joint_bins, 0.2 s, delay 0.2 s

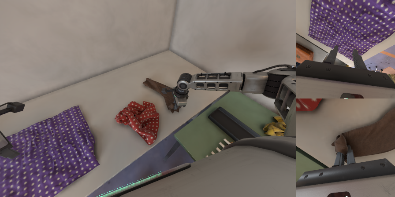R joints 59 58 -89 100 68 -68 -32, 400 -287 816, 1 0 -100, 98 -21 1, 9. L joints 91 83 -101 128 72 -95 -4, 318 385 983, -1 30 -95, -77 -61 -19, 45. Torso joints 475. Base. Head -17 52. Camera 112 -22 1342, 59 -18 -78, -30 -96 0

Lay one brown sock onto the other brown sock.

129 128 128 127 130 127 127 6 128 128 128 128 128 128 128 104 128 128 128 128 128 128
